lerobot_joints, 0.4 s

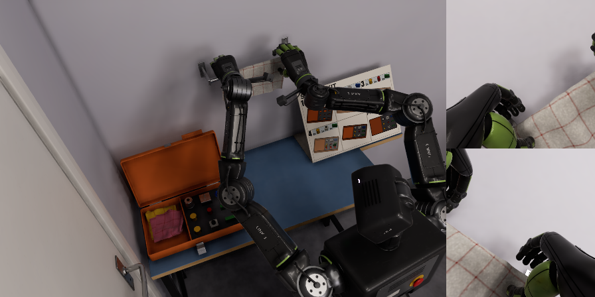R joints 132 19 -99 80 29 -65 83, 639 -61 478, 91 -8 -41, 40 -3 91, 42, tips 15 18 125, 21 75 125, 4 75 125, -13 76 122, -28 78 109. L joints 118 16 -57 51 53 -65 23, 670 116 485, 66 -13 -74, -73 14 -67, 42, tips 15 -18 125, 21 -75 125, 4 -76 126, -12 -76 121, -27 -78 109. Torso joints 230. Base. Camera -305 486 1152, 69 -21 -69, -42 -89 -15
{"right_j1.pos": 132.3, "right_j2.pos": 18.8, "right_j3.pos": -99.3, "right_j4.pos": 80.3, "right_j5.pos": 29.4, "right_j6.pos": -65.0, "right_j7.pos": 83.0, "right_grip.pos": 44, "right_thumb_x.pos": 15.1, "right_thumb_y.pos": 18.3, "right_thumb_z.pos": 124.6, "right_index_x.pos": 20.9, "right_index_y.pos": 75.3, "right_index_z.pos": 125.2, "right_middle_x.pos": 3.8, "right_middle_y.pos": 75.3, "right_middle_z.pos": 125.4, "right_ring_x.pos": -12.9, "right_ring_y.pos": 75.7, "right_ring_z.pos": 121.9, "right_little_x.pos": -27.9, "right_little_y.pos": 77.8, "right_little_z.pos": 109.0, "left_j1.pos": 118.1, "left_j2.pos": 15.6, "left_j3.pos": -56.6, "left_j4.pos": 50.6, "left_j5.pos": 53.4, "left_j6.pos": -65.5, "left_j7.pos": 22.6, "left_grip.pos": 44, "left_thumb_x.pos": 15.0, "left_thumb_y.pos": -18.0, "left_thumb_z.pos": 124.6, "left_index_x.pos": 20.8, "left_index_y.pos": -75.0, "left_index_z.pos": 125.3, "left_middle_x.pos": 4.3, "left_middle_y.pos": -75.6, "left_middle_z.pos": 125.5, "left_ring_x.pos": -12.4, "left_ring_y.pos": -76.1, "left_ring_z.pos": 121.5, "left_little_x.pos": -27.1, "left_little_y.pos": -78.0, "left_little_z.pos": 109.0, "t1.pos": 230.1, "forward.pos": 0.0, "left.pos": 0.0, "turn_left.pos": 0.0}

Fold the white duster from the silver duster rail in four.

{"right_j1.pos": 131.7, "right_j2.pos": 18.2, "right_j3.pos": -100.3, "right_j4.pos": 78.7, "right_j5.pos": 28.7, "right_j6.pos": -63.6, "right_j7.pos": 83.8, "right_grip.pos": 44, "right_thumb_x.pos": 15.2, "right_thumb_y.pos": 18.1, "right_thumb_z.pos": 124.6, "right_index_x.pos": 21.0, "right_index_y.pos": 75.0, "right_index_z.pos": 125.2, "right_middle_x.pos": 3.7, "right_middle_y.pos": 75.3, "right_middle_z.pos": 125.4, "right_ring_x.pos": -12.9, "right_ring_y.pos": 75.5, "right_ring_z.pos": 121.8, "right_little_x.pos": -27.9, "right_little_y.pos": 77.7, "right_little_z.pos": 109.0, "left_j1.pos": 117.0, "left_j2.pos": 15.5, "left_j3.pos": -56.8, "left_j4.pos": 50.8, "left_j5.pos": 52.8, "left_j6.pos": -64.4, "left_j7.pos": 23.0, "left_grip.pos": 44, "left_thumb_x.pos": 15.2, "left_thumb_y.pos": -18.1, "left_thumb_z.pos": 124.8, "left_index_x.pos": 20.7, "left_index_y.pos": -75.7, "left_index_z.pos": 125.9, "left_middle_x.pos": 4.3, "left_middle_y.pos": -75.6, "left_middle_z.pos": 125.6, "left_ring_x.pos": -12.4, "left_ring_y.pos": -75.9, "left_ring_z.pos": 121.4, "left_little_x.pos": -27.1, "left_little_y.pos": -77.8, "left_little_z.pos": 109.0, "t1.pos": 230.1, "forward.pos": 0.0, "left.pos": 0.0, "turn_left.pos": 0.0}
